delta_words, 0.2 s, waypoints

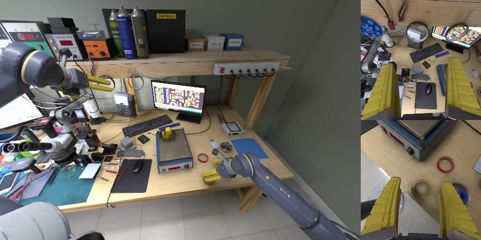R 165 638 401, -43 81 40, 70 2 71, 89. L -377 225 524, -2 61 79, 98 -14 14, 110. Camera 740, 0 59 80, 100 0 0

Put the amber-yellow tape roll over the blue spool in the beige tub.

R left 8 down 28 away 13 tipnear 1 cw 1 tipright 2 close 1 L right 0 tipaway 0
